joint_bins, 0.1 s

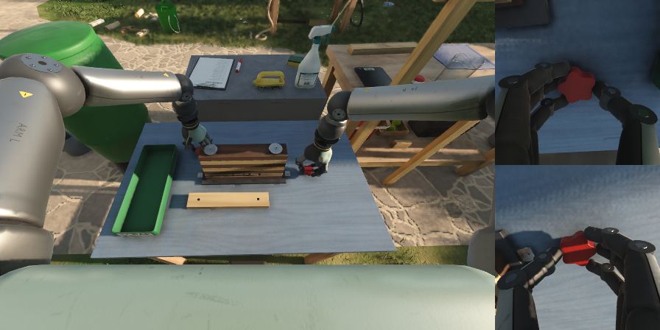R joints 100 39 -126 99 -59 3 -112, 525 -248 34, 1 1 -100, -15 -99 -1, 40, tips 0 -27 144, 23 16 144, 0 30 147, -23 17 144. L joints 96 22 -127 71 -58 15 44, 628 208 30, 1 0 -100, 15 99 0, 40, tips 0 27 144, 23 -18 145, 0 -30 147, -23 -17 144. Torso joints 761. Base. Head 0 56. Camera 128 0 655, 56 0 -83, 0 -100 0

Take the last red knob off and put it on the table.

128 128 128 128 128 128 128 80 128 128 128 128 128 128 128 128 128 128 128 128 128 127 127 126 128 129 126 80 128 128 128 128 128 128 128 128 128 128 128 128 128 128 128 128 128 128
